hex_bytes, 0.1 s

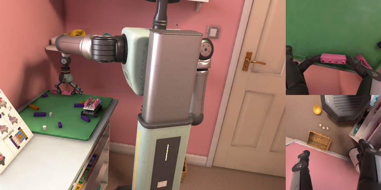R 137 708 1436, 0 100 0, -94 0 -33, 126, tips 0 -75 145, 23 74 147, 0 74 147, -23 74 147. L -463 695 1552, 0 100 0, -100 0 -6, 59, tips 0 39 137, 23 -102 130, 0 -38 138, -23 -99 133. Base. Camera 716, 3 39 92, 100 -9 0

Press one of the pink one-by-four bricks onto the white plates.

800800800800800800000800800800800800800800800800800800800800800800800800800AA98007C17EA80081681580083B7DA80082881E800800800
